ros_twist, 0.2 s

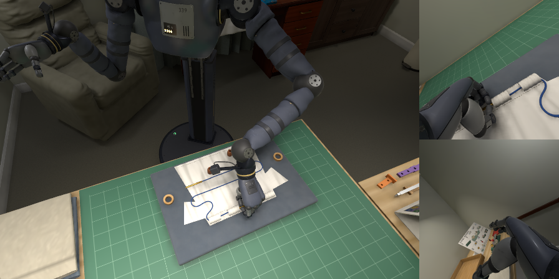R 511 -337 401, 89 41 -19, 43 -89 12, 96, tips 15 -12 123, 21 106 124, 4 106 125, -13 107 122, -28 104 102. L 569 354 17, 6 -8 -99, -78 -62 0, 0, tips 18 -36 106, 19 -52 108, 7 -43 71, -10 -40 63, -21 -39 57. Base. Camera 906 328 817, -59 -16 -79, -26 97 0

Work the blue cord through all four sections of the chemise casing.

right_twist: {linear: {x: 0.000, y: 0.000, z: 0.000}, angular: {x: 0.00, y: 0.00, z: 0.00}}
right_gripper: {position: 0.096}
right_thumb: {thumb_x: 0.000, thumb_y: 0.000, thumb_z: 0.000}
right_index: {index_x: 0.000, index_y: 0.000, index_z: 0.000}
right_middle: {middle_x: 0.000, middle_y: 0.000, middle_z: 0.000}
right_ring: {ring_x: 0.000, ring_y: 0.000, ring_z: 0.000}
right_little: {little_x: 0.000, little_y: 0.000, little_z: 0.000}
left_twist: {linear: {x: -0.022, y: 0.023, z: 0.002}, angular: {x: 0.00, y: 0.00, z: 0.00}}
left_gripper: {position: 0.000}
left_thumb: {thumb_x: -0.004, thumb_y: 0.014, thumb_z: 0.002}
left_index: {index_x: -0.005, index_y: -0.008, index_z: 0.002}
left_middle: {middle_x: 0.000, middle_y: 0.000, middle_z: 0.010}
left_ring: {ring_x: 0.000, ring_y: 0.000, ring_z: 0.010}
left_little: {little_x: -0.008, little_y: 0.000, little_z: 0.002}
cmd_vel: {linear: {x: 0.000, y: 0.000}, angular: {z: 0.00}}
